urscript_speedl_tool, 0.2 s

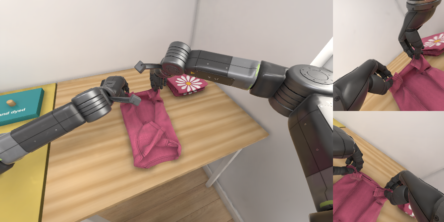R -34 386 485, -9 100 4, -36 -7 93, 0, tips 17 45 122, 21 59 126, 4 55 125, -13 50 122, -27 52 110. L -152 385 441, 6 89 46, 3 46 -89, 0, tips 17 -44 122, 22 -59 126, 4 -56 125, -13 -51 122, -27 -53 109. Base. Camera 478, 2 73 68, 100 -3 0

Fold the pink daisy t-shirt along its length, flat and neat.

speedl(in_tool([-0.006, -0.001, 0.000, -0.04, -0.02, -0.01]), a=5) # right
rq_move(255) # right
set_thumb([0.000, 0.000, 0.000]) # right
set_index([0.000, 0.000, 0.000]) # right
set_middle([0.000, 0.000, 0.000]) # right
set_ring([0.000, 0.000, 0.000]) # right
set_little([0.000, 0.000, 0.000]) # right
speedl(in_tool([0.005, 0.001, -0.002, 0.00, 0.00, 0.00]), a=5) # left
rq_move(255) # left
set_thumb([0.000, 0.000, 0.000]) # left
set_index([0.000, 0.000, 0.000]) # left
set_middle([0.000, 0.000, 0.000]) # left
set_ring([0.000, 0.000, 0.000]) # left
set_little([0.000, 0.000, 0.000]) # left
set_base([-0.254, -0.044, 0.00])
